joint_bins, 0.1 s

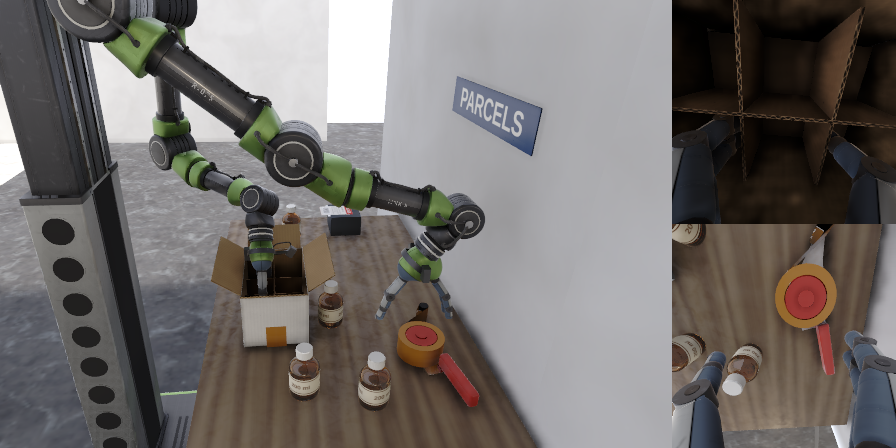R joints 5 45 31 -4 -116 -5, 623 -275 162, 0 0 -100, 100 0 0, 126, tips 0 -75 146, 12 74 147, -12 74 147. L joints -44 -12 97 32 -59 123, 298 -54 80, 1 1 -100, -1 -100 -1, 70, tips 0 45 145, 12 -43 147, -12 -43 147. Torso joints 785. Base. Camera 340 -1038 744, 13 89 -43, 99 -13 3

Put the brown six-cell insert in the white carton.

128 128 128 128 128 128 255 128 128 128 128 128 128 128 128 128 128 128 128 128 128 128 92 128 128 128 128 128 128 128 128 128 128 128 128 128
